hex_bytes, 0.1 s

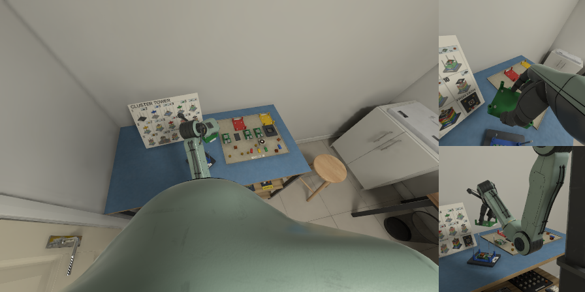R -73 669 516, -20 94 28, 81 -1 59, 40, tips 20 16 149, 20 96 150, 8 54 76, -14 51 67. Base. Camera 870, 0 85 53, 100 0 0

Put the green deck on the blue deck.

78D6EC8058227F8781C82800800800800800800800800800800800800800800800
